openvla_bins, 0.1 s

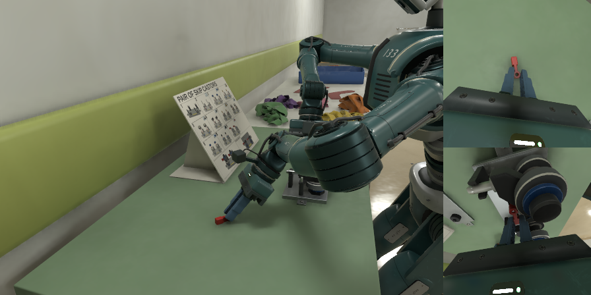R 248 42 954, -10 99 -4, 94 8 -33, 11. L 22 160 798, -60 78 19, -12 -32 94, 14. Base. Camera 1290, -4 -94 -34

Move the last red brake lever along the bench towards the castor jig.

128 128 128 128 128 128 60 128 128 128 128 128 128 69 128 128 128
